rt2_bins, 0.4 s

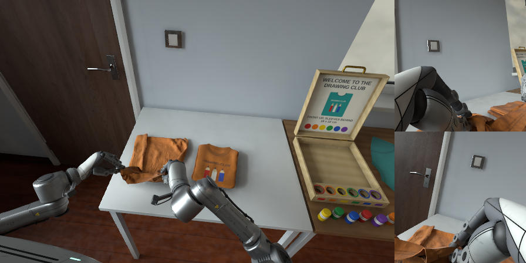R 540 -15 160, 38 47 -79, 89 4 45, 0, tips 17 41 135, 25 54 136, 8 54 137, -11 51 132. L 537 163 159, 35 -69 -63, -81 11 -58, 0, tips 17 -40 136, 25 -54 136, 3 -50 135, -12 -50 131. Base. Camera 68 -181 863, 71 7 -70, 14 -99 4

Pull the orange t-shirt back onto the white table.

0 119 128 118 129 125 129 255 128 128 128 128 128 128 128 128 128 128 128 128 120 127 117 129 125 126 255 128 128 128 128 128 128 128 128 128 128 128 128 128 128 128
